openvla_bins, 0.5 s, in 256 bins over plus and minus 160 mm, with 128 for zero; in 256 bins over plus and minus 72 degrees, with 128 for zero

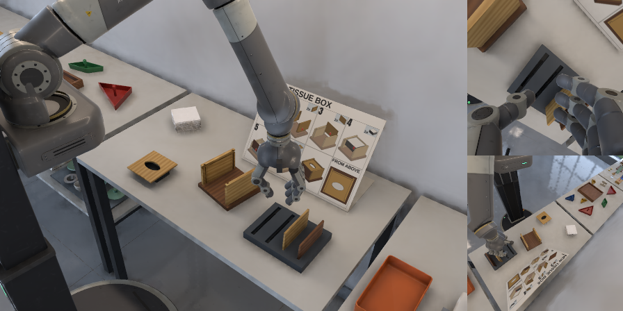R 127 98 1214, 7 79 62, 100 -2 -9, 30, tips 0 -28 175, 30 26 178, 0 26 178, -30 26 178. Base. Camera 974, 0 -79 -62

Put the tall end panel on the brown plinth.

163 164 101 128 174 164 51 128 128 128 128 128 128 128 128 128 128 128 128 128 128 128
